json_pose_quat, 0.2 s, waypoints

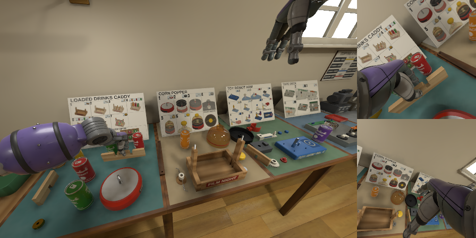R 555 -163 488, 0 0 -100, 100 0 0, 96, tips 15 -12 123, 21 106 124, 4 106 125, -13 107 122. L 552 342 86, 0 0 -100, -96 -27 0, 8, tips 15 -34 124, 21 -56 125, 4 -56 125, -13 -55 121. Base. Head 10 30. Camera 191 16 502, 85 16 -50, 18 -98 0
{"right": {"position": [0.555, -0.163, 0.488], "rotation": [0.000, -0.707, -0.707, 0.000], "gripper": 0.096, "thumb": [0.015, -0.012, 0.123], "index": [0.021, 0.106, 0.124], "middle": [0.004, 0.106, 0.125], "ring": [-0.013, 0.107, 0.122]}, "left": {"position": [0.552, 0.342, 0.086], "rotation": [0.001, -0.797, 0.604, -0.001], "gripper": 0.008, "thumb": [0.015, -0.034, 0.124], "index": [0.021, -0.056, 0.125], "middle": [0.004, -0.056, 0.125], "ring": [-0.013, -0.055, 0.121]}, "base": [0.000, 0.000, 0.000], "head": [0.180, 0.524]}

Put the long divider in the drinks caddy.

{"left": {"position": [0.552, 0.341, 0.100], "gripper": 0.000, "thumb": [0.016, -0.045, 0.121], "index": [0.020, -0.050, 0.123], "middle": [0.004, -0.053, 0.124]}}
